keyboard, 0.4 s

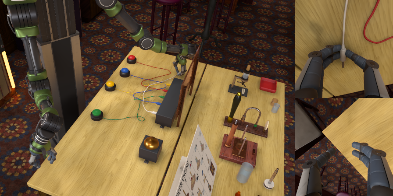R -400 1155 842, 0 100 0, 78 0 63, 40, tips 0 -29 145, 12 28 147, -12 28 147. L 316 1262 1760, 0 100 0, -63 0 77, 8, tips 0 11 142, 12 -14 145, -12 -14 145. Base. Camera 1277, 4 65 76, 100 -7 0

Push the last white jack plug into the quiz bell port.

L> a1 r18 x8
